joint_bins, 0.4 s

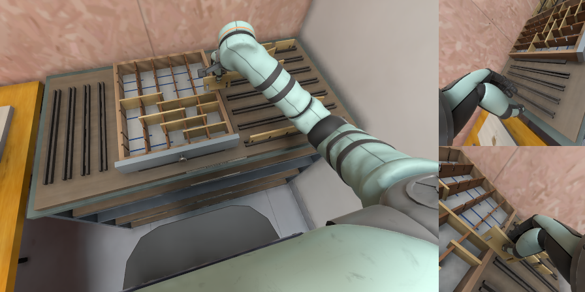R joints 45 29 -26 105 57 -114 80, 553 -150 153, 2 -1 -100, 100 -2 2, 1, tips 14 33 104, 19 46 106, 4 46 105. L joints 34 119 -45 123 119 -29 -1, 404 390 227, 0 0 -100, -90 43 0, 25, tips 13 -20 104, 18 -58 105, 3 -58 105. Torso joints 242. Base. Camera 124 -18 587, 42 -15 -89, -27 -96 4

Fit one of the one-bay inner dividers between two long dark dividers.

163 95 107 65 99 162 120 0 128 128 128 128 128 128 128 128 128 128 128 128 129 128 128 128 81 128 128 128 128 128 128 128 128 128 128 128 128 128
